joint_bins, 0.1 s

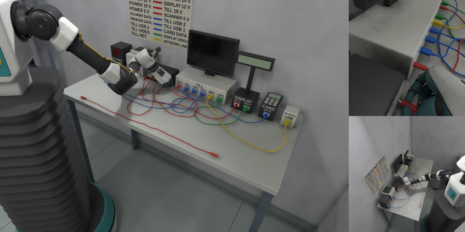R joints -1 44 82 8 -82 136, 363 -632 17, 43 -14 -89, -59 -79 -16, 0, tips 17 35 106, 19 56 108, 7 45 63, -10 43 56, -22 42 51. Torso joints 433. Base. Camera -871 -497 695, 80 -12 -59, -13 -99 3

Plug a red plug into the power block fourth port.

127 129 129 129 128 130 1 128 128 128 128 128 128 128 128 128 128 128 128 128 128 128 128 128 128 128
